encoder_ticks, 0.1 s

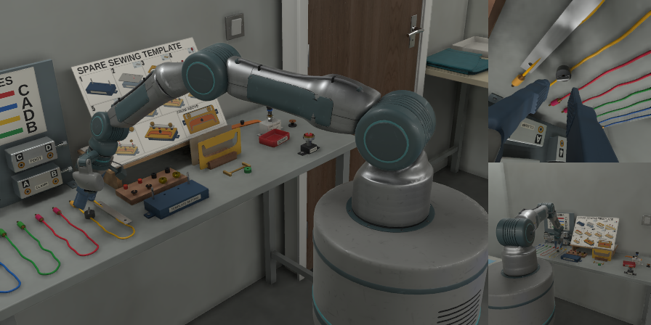R joints -29 75 50 24 33 -33, 731 454 53, 23 39 -89, -71 69 12, 35. Torso joints 318. Camera -683 747 832, 78 -45 -44, -52 -86 -4
1717,2901,2619,2326,2427,1673,35,318

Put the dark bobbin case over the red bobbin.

1718,2899,2623,2328,2425,1670,35,318
